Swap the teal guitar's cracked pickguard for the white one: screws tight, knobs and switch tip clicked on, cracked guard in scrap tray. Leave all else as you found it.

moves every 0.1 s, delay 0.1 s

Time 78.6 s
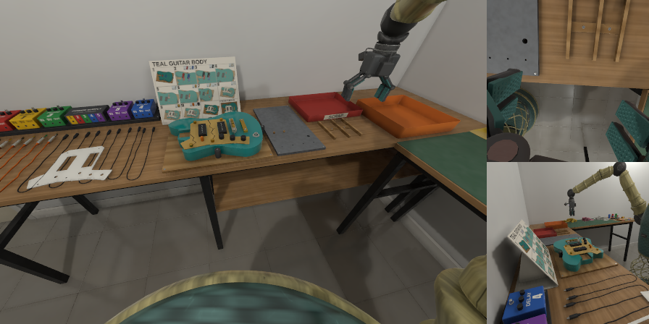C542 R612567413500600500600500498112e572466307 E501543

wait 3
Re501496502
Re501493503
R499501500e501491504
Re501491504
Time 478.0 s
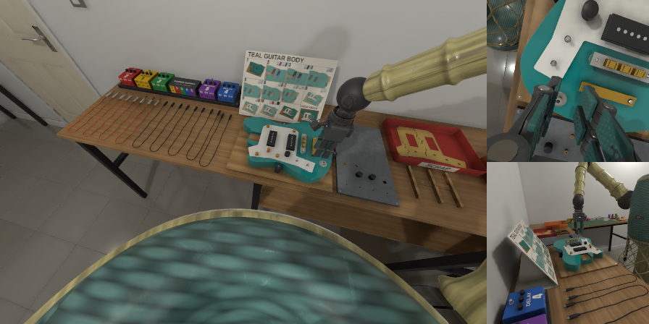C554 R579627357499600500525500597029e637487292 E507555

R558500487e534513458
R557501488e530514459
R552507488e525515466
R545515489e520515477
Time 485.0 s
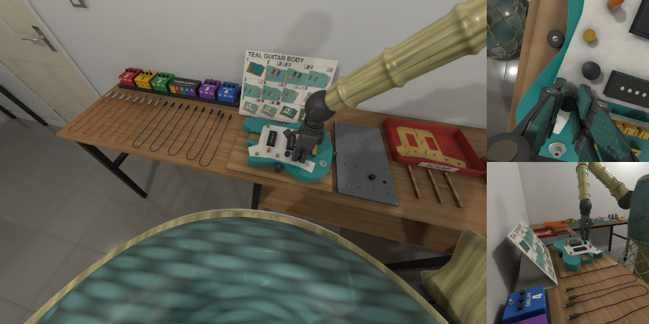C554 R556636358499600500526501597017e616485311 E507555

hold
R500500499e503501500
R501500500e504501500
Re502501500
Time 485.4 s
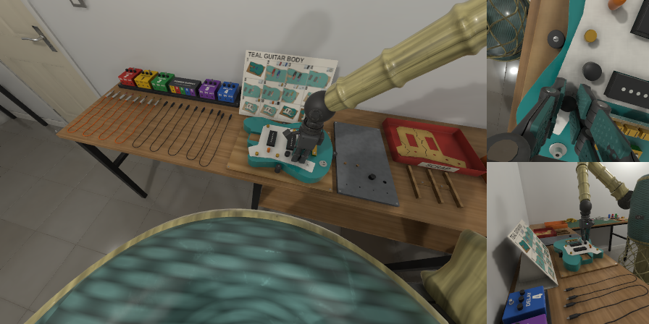C554 R556636357500600499526501597017e616485312 E507555

R501500501
hold
hold
R500500501
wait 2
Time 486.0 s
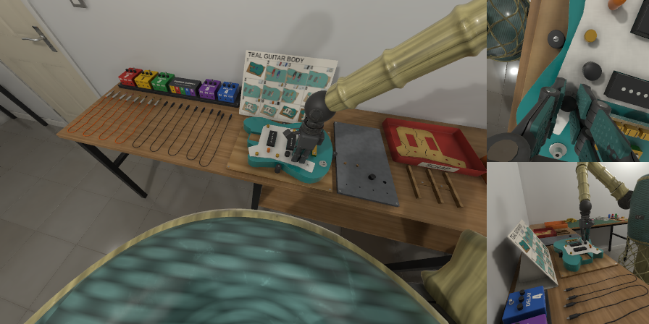C554 R556637357499600499526501597017e617485312 E507555

hold
hold
R501502500
R501503500
R500504500
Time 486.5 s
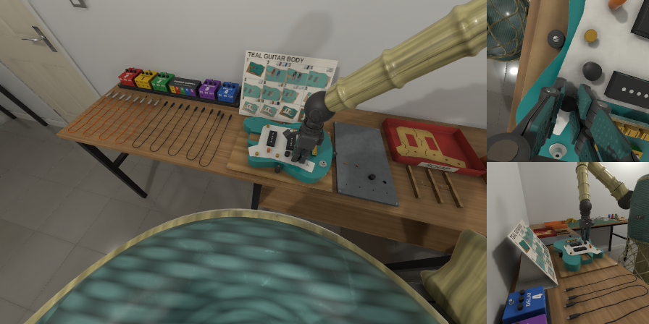C554 R556637357499600499526501597017e617485312 E507555

R500504500
hold
hold
hold
R500504500
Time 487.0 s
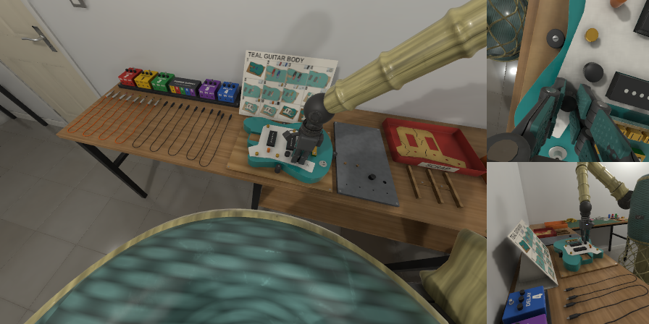C554 R556638357499600499526501597017e616486313 E507555

R500507500
R500509500
R501510500
R501511500
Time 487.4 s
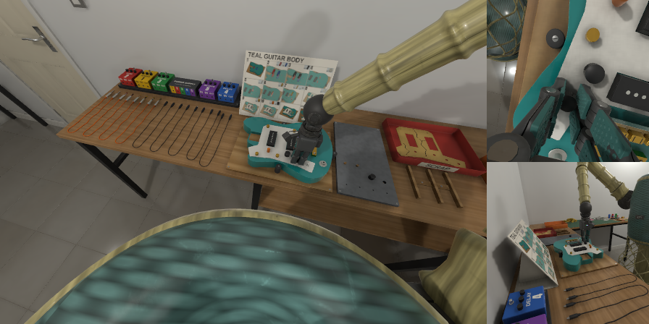C554 R556639358500600500526500597017e615486314 E507555

hold
R500504500
R500497500
R500495500
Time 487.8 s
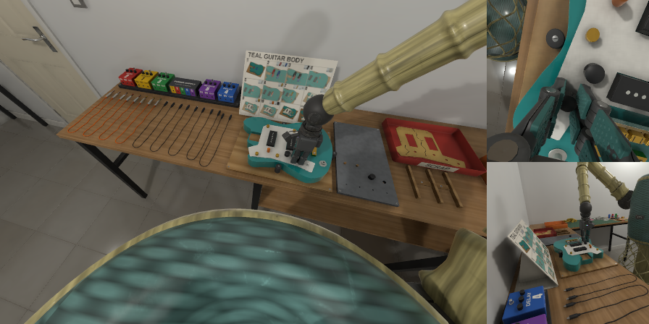C554 R556639358500600500526500597017e615486314 E507555

hold
R501495500
hold
R501495500500500500511
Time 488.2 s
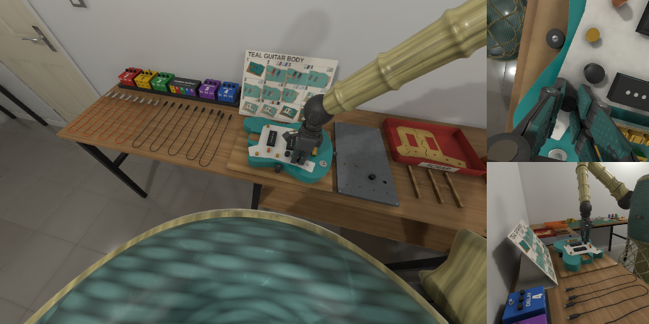C554 R556639357499600500526501597017e615485313 E507555

hold
R500496500
hold
R499500500e503502500
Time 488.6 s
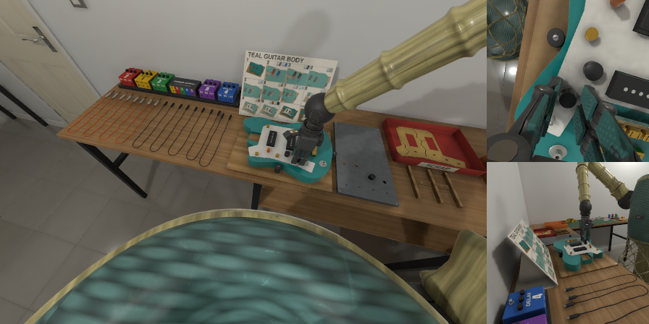C554 R556638358499600500526500597028e615485313 E507555

R500491500e506499493
R502481499e510494485
R516477496e522494474
R533478494e534497464
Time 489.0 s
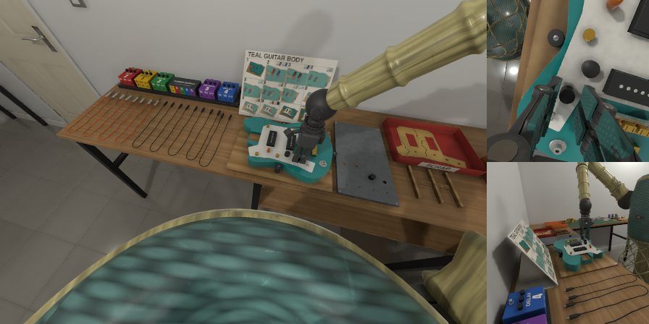C554 R557634357499600500526501597028e618484309 E507555

R548486492e542503460
R556494491e543509460
R558499490e542512459
R558500490500500499503e539513458
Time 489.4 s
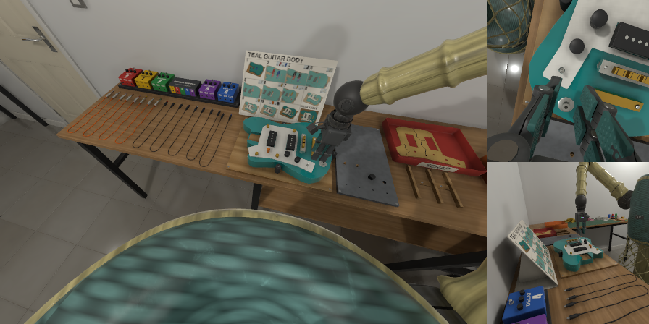C554 R576627354499600500526500597028e635485292 E507555

R559500489e536514457
R560500490e533515457
R560500490e529515458
R558501490e525516460
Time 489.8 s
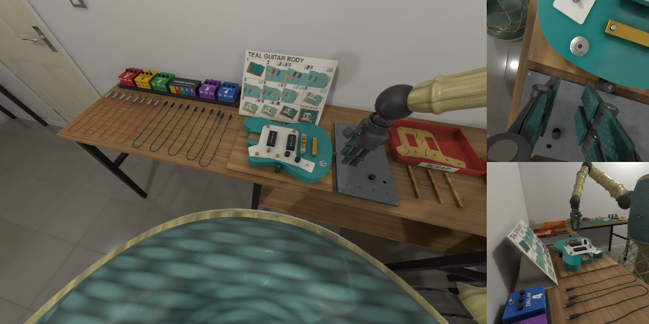C554 R602627350498600500525500597031e653492272 E507555

R554506491e521517467
R548513492e516516477
R536522494e512515492
R524528496e508514504
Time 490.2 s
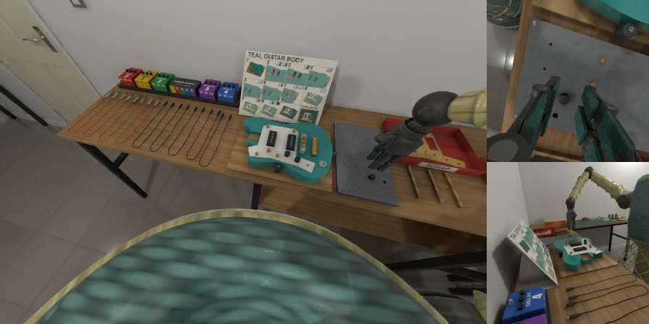C554 R626630346498600500525500597031e664501257 E507555

R514530498e505512512
R507527500e503510514
R502517500e501506510
R500506499
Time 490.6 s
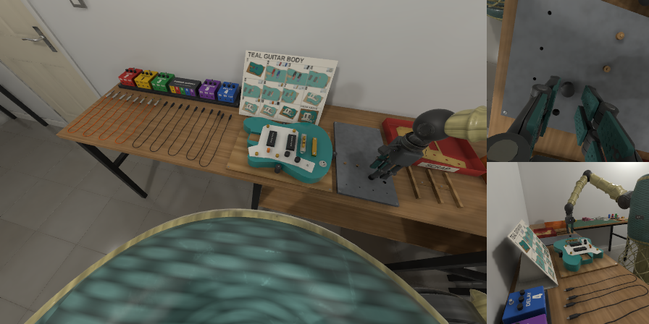C554 R633643345499600500525500597031e667507260 E507555

R499500499
hold
R499500501
R499500501
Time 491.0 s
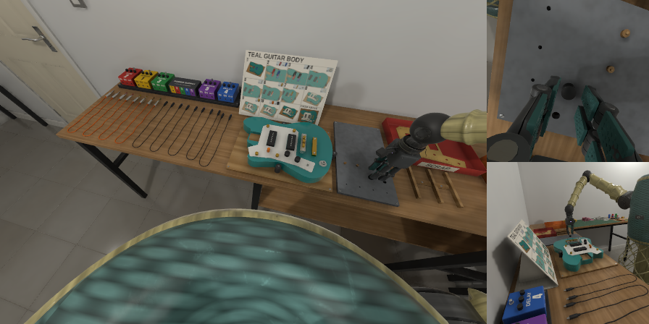C554 R633644344500600500525500597031e667507261 E507555

R499500500
R499505500
R499511500
R499515500
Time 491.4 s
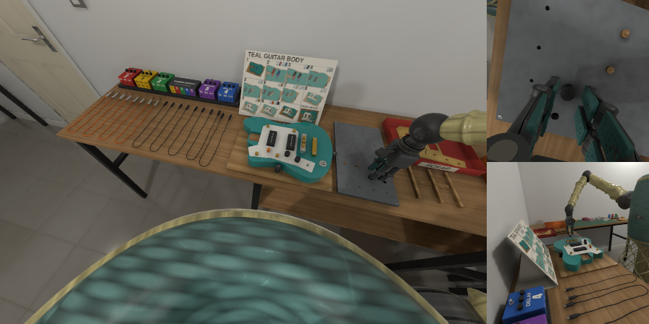C554 R633646345500600500525500597031e667507262 E507555

R499514501
R499508500e503506504
R499502500500500500478e503504500
hold
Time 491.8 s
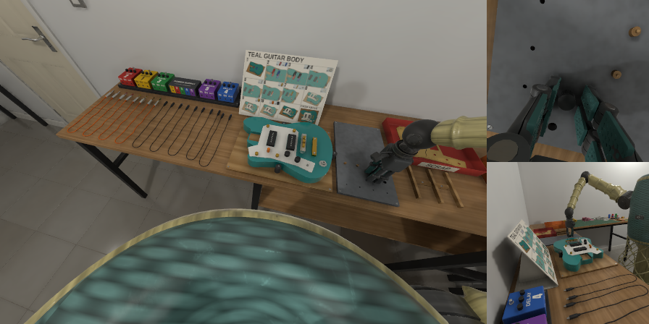C554 R633651345500600500525500597031e668510265 E507555

R500500500
hold
hold
R499497500
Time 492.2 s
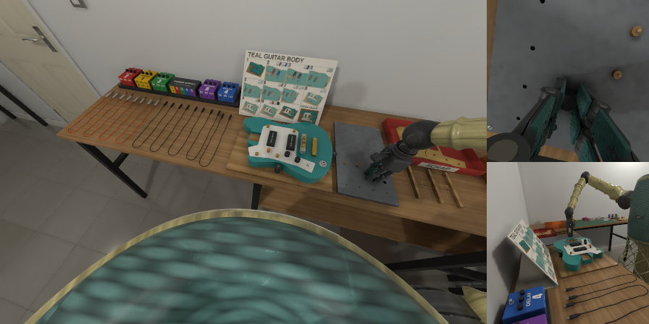C554 R633651345500600500525500597017e668510265 E507555

R499492500
R499478500
R497464499e496485480
R490458500e494483480
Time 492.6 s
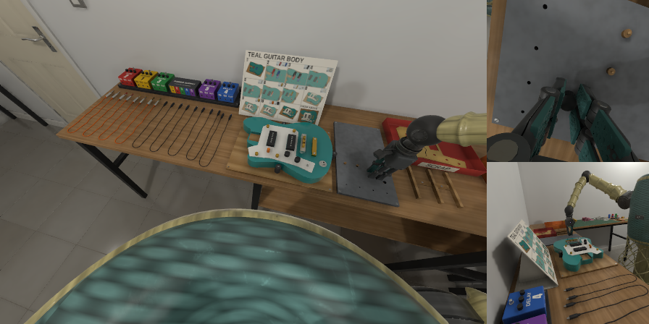C554 R633645345500600500526500597017e667508262 E507555

R482460502e490482488
R469468504e486481502
R457478505e484481515
R449489505e480482527
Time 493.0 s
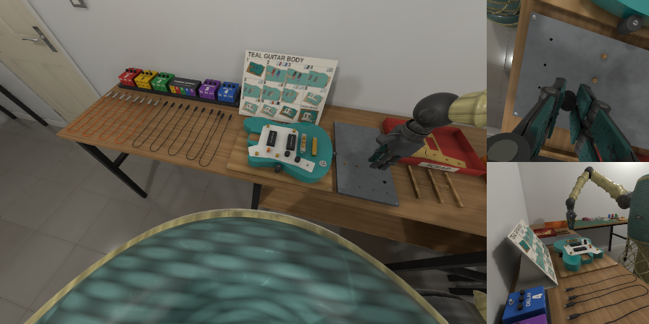C554 R622629346500600500526500597017e663499258 E507555

R445497506e477484535
R443500506e475485538
R443500506e473486539
R443500506e470487539
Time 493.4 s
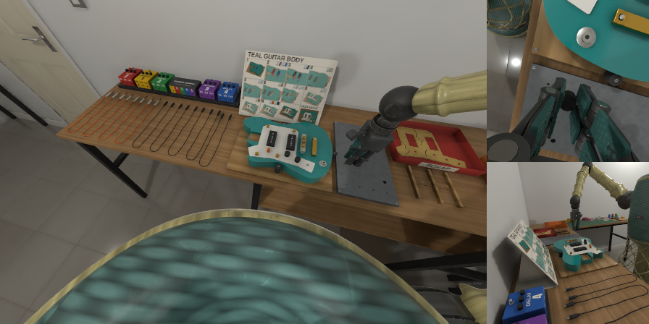C554 R599627348501600499525500597017e652491272 E507555

R444501506e468488539
R448503506e467490537
R452506506e468494536
R462513504e472499534
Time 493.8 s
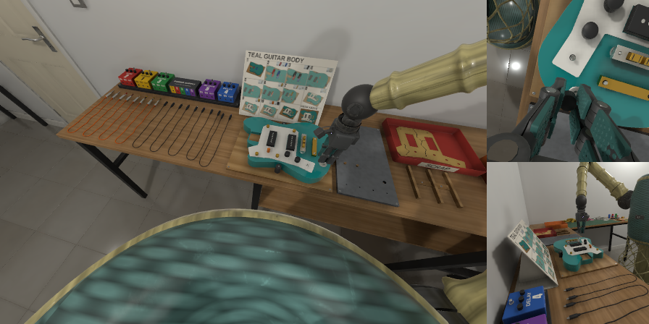C554 R575628351501600499526501597017e637484290 E507555

R474517503e478503529
R486513502
R496506501
hold
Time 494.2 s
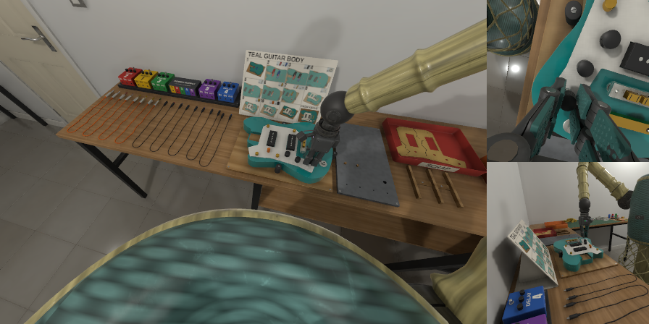C554 R565633352500600499525501597017e626484302 E507555

hold
hold
R501503500
R501506500
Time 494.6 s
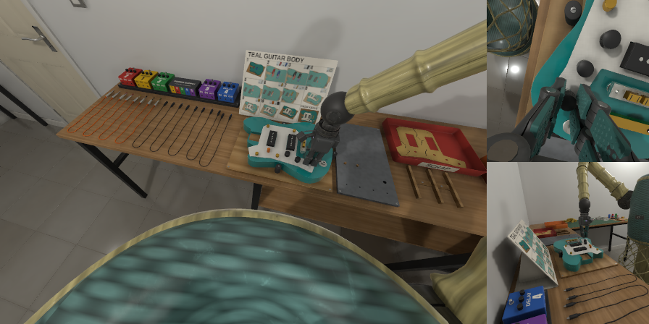C554 R566634352499600500526501597017e627485302 E507555

R500507500
R499507500
R499506500
R500507500
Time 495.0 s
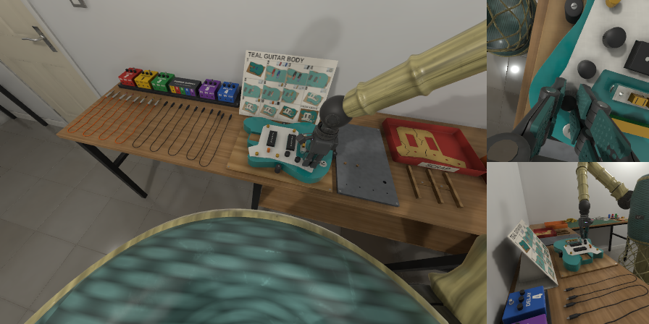C554 R566637352500600499526501597017e626485304 E507555

hold
hold
hold
R500503500
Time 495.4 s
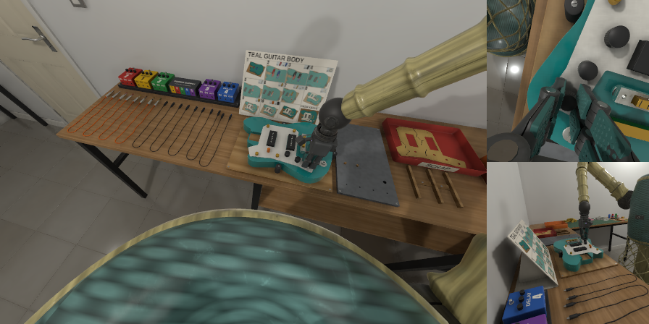C554 R566638352499600500526501597017e625486306 E507555

R500507500
R500509500
R500512500
R501513500
